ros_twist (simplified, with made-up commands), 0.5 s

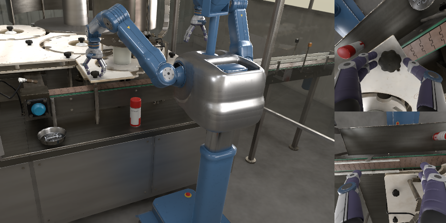R 547 -225 493, 0 0 -100, 0 100 0, 126, tips 0 -75 146, 12 74 147, -12 74 147. L 554 422 326, 0 0 -100, 61 79 0, 57, tips 0 38 145, 12 -36 147, -12 -37 146. Camera -998 793 905, 78 -43 -46, -45 -89 7

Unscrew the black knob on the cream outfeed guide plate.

right_twist: {linear: {x: 0.000, y: 0.000, z: 0.000}, angular: {x: 0.00, y: 0.00, z: 0.00}}
right_gripper: {position: 0.126}
right_thumb: {thumb_x: 0.000, thumb_y: 0.000, thumb_z: 0.000}
right_index: {index_x: 0.000, index_y: 0.000, index_z: 0.000}
right_middle: {middle_x: 0.000, middle_y: 0.000, middle_z: 0.000}
left_twist: {linear: {x: -0.001, y: 0.000, z: -0.002}, angular: {x: 0.00, y: 0.00, z: 0.00}}
left_gripper: {position: 0.047}
left_thumb: {thumb_x: 0.000, thumb_y: -0.011, thumb_z: 0.000}
left_index: {index_x: 0.000, index_y: 0.011, index_z: 0.000}
left_middle: {middle_x: 0.000, middle_y: 0.010, middle_z: 0.000}
